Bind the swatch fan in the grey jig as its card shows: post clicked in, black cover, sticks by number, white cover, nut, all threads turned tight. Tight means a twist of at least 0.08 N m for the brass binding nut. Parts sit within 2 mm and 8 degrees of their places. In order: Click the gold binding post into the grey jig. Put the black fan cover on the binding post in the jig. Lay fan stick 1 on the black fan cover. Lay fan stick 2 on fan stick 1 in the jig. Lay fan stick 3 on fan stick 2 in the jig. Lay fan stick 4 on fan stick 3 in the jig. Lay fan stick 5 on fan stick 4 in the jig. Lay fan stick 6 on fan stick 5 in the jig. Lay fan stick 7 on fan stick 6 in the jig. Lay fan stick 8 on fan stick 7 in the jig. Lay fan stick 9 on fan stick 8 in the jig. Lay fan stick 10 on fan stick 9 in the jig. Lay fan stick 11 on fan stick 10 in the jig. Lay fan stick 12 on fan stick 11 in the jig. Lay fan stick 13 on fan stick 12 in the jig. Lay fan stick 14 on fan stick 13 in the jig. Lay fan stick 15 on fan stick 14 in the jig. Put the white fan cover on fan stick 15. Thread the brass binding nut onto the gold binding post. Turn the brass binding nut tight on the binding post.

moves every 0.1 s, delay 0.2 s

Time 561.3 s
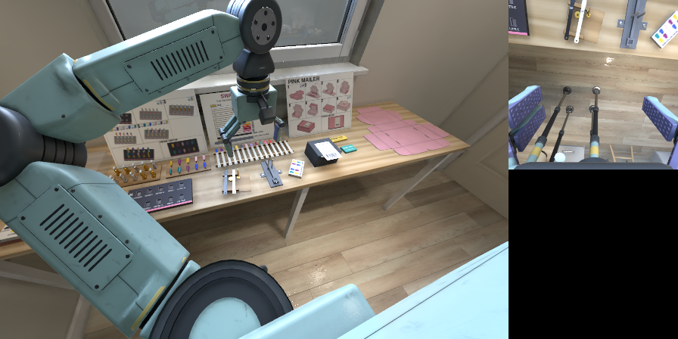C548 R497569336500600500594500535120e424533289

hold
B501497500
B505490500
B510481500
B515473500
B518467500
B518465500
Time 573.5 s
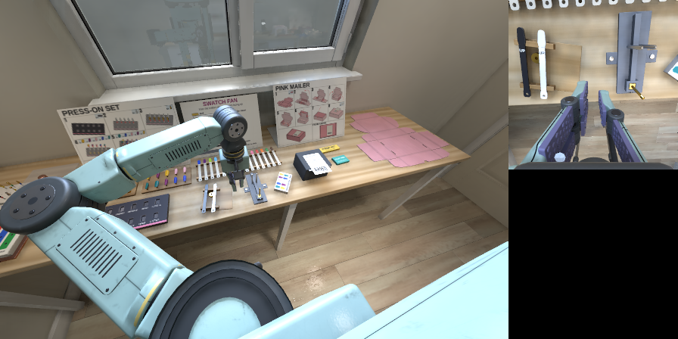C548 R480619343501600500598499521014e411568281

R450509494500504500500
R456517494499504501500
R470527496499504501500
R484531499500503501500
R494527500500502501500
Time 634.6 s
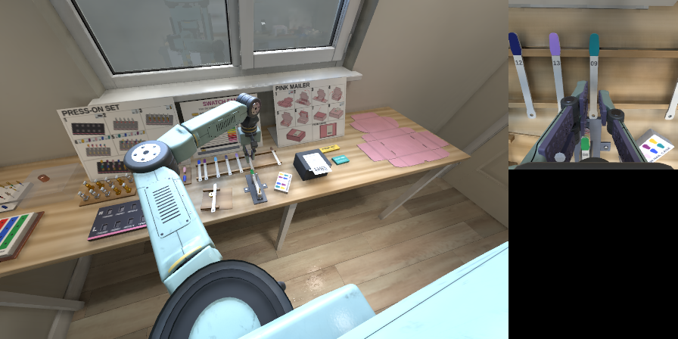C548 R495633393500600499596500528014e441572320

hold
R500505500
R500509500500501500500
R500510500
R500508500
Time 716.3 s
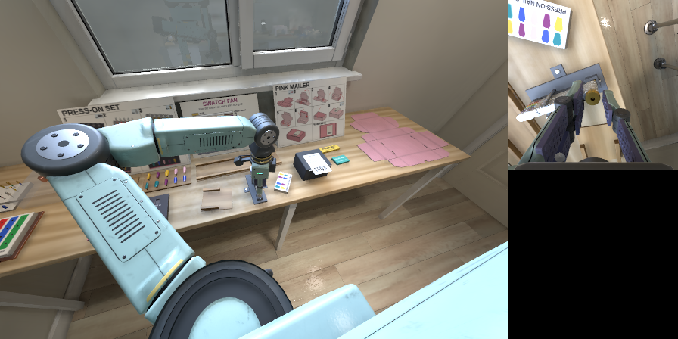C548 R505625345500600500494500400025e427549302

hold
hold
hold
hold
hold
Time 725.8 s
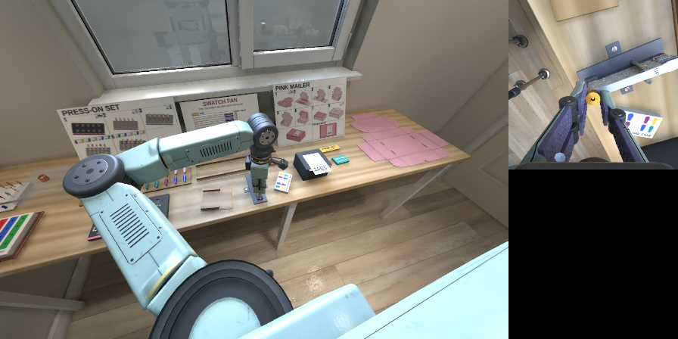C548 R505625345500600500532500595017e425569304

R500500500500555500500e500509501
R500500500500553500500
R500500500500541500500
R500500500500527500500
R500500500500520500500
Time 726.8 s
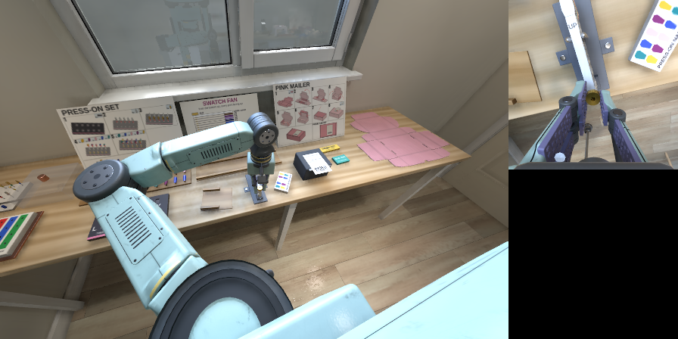C548 R505624345500600500600500495017e425573305

R500500500500514500500
R500500500501510500500
R500500500500496500500
hold
hold
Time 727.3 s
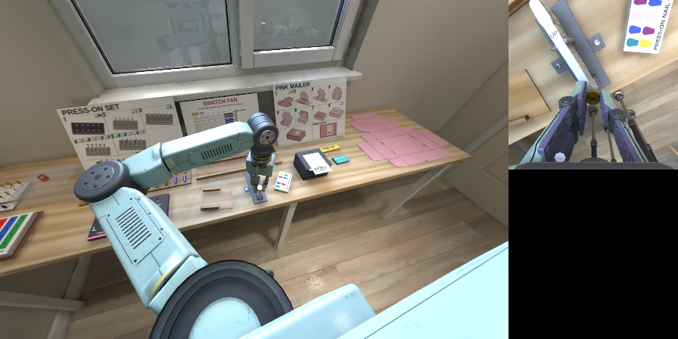C548 R505624345500600500598500478017e425573305

R500500500500500500500
hold
R500500500500502500500
R500500500500507500500
R500500500500508500500
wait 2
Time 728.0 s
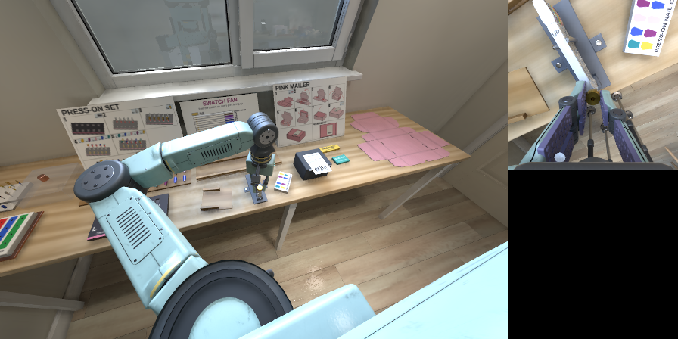C548 R505624345500600500597500475017e425573305

R500500500500502500513
hold
hold
hold
R500499500
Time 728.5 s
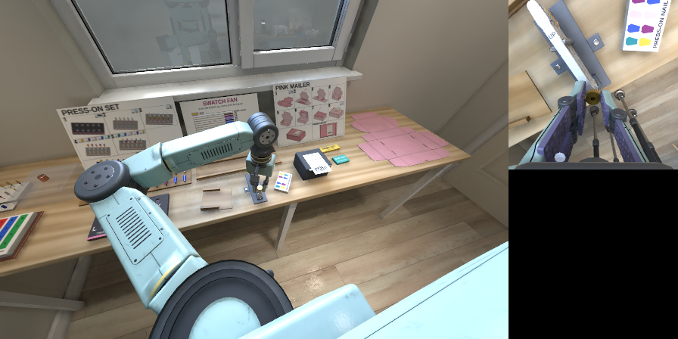C548 R505624345500600500596500472025e425574305

R500493500
R500484500
R501473498
R502464495e501473498
R503464489e501463494
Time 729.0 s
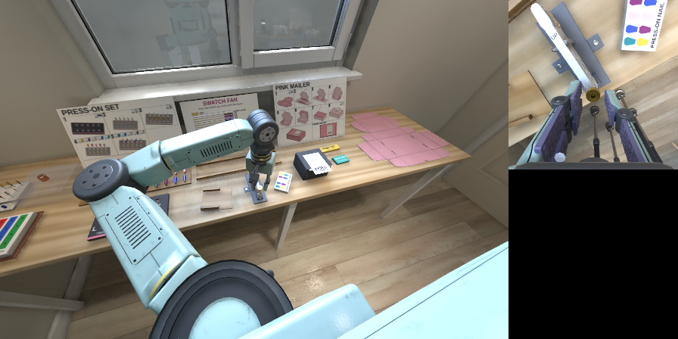C548 R505620345500600500596500472030e425570305

R504466484e500469493
R504475485e500481495
R503484489e500490497
R501492495e500496499
hold
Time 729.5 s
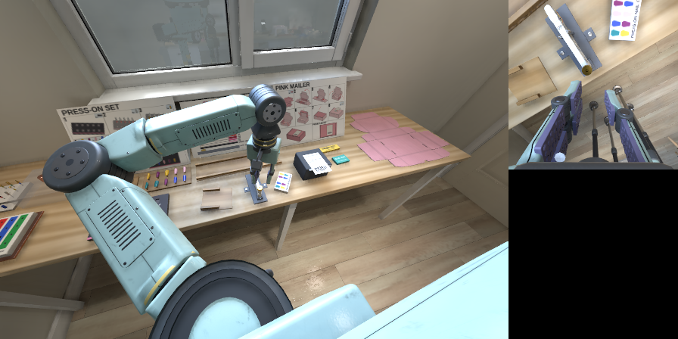C548 R507603339500600500596500472030e426557303

R500500500
hold
hold
hold
hold
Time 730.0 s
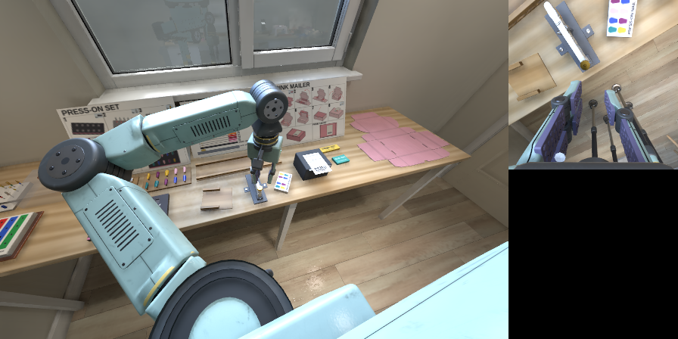C548 R507602338500600500596500472030e426557303

hold
hold
hold
hold
hold
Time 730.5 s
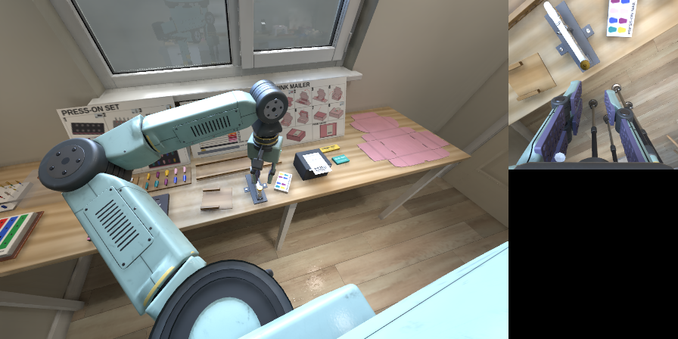C548 R507602338500600500596500472030e426557303

done
